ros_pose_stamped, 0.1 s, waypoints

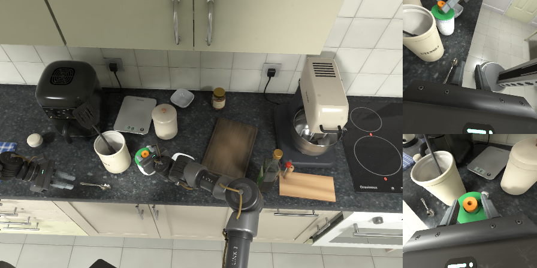R 646 145 135, 48 67 -57, 81 -58 1, 50. L 443 357 187, 19 -72 -67, -97 -26 0, 24. Base. Camera 90 -196 1223, 54 11 -84, 22 -98 2
right_pose: {position: {x: 0.6457, y: 0.1452, z: 0.1345}, orientation: {x: -0.786, y: -0.408, z: -0.415, w: 0.209}}
right_gripper: {position: 0.0503}
left_pose: {position: {x: 0.4432, y: 0.3568, z: 0.1870}, orientation: {x: 0.725, y: -0.556, z: 0.322, w: 0.250}}
left_gripper: {position: 0.0243}
base: {forward: 0.0000, left: 0.0000, turn_left: 0.000}

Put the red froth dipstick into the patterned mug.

right_pose: {position: {x: 0.6381, y: 0.1329, z: 0.1450}, orientation: {x: -0.786, y: -0.409, z: -0.415, w: 0.208}}
left_pose: {position: {x: 0.4437, y: 0.3563, z: 0.1872}, orientation: {x: 0.723, y: -0.557, z: 0.323, w: 0.251}}
base: {forward: 0.0001, left: 0.0000, turn_left: 0.000}
